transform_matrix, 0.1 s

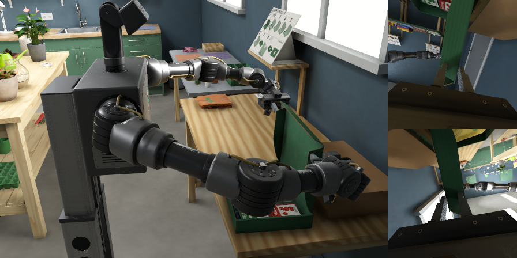R 668 -131 1099, 1 98 -18, -100 1 1, 27. L 665 259 1098, 2 -98 -18, 100 2 -1, 27. Base. Camera 222 -1112 1658, 5 91 -41, 100 -7 -2
right matrix: -0.007 -1.000 0.006 0.668 -0.178 0.007 0.984 -0.131 -0.984 0.006 -0.178 1.099; gripper: 0.027
left matrix: -0.015 1.000 0.021 0.665 0.178 0.024 -0.984 0.259 -0.984 -0.011 -0.178 1.098; gripper: 0.027
base: 0.000 0.000 0.000

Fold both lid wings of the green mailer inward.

right matrix: -0.005 -1.000 -0.016 0.665 -0.176 -0.014 0.984 -0.107 -0.984 0.007 -0.176 1.099
left matrix: -0.013 1.000 -0.005 0.662 0.178 -0.002 -0.984 0.234 -0.984 -0.013 -0.178 1.097
base: 0.000 0.000 -0.001
